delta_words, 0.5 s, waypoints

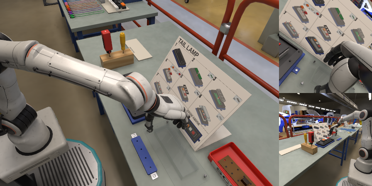R 92 600 419, -1 100 0, 89 1 45, 86, tips 21 13 177, 30 120 178, 6 120 178, -18 120 173, -39 124 155. Base. Camera 1533, 0 72 70, 100 0 0

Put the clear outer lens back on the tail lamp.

R right 43 down 14 near 81 tipaway 0 open 1t500500500i500500500m500500500r500500500l500500500 B500500500
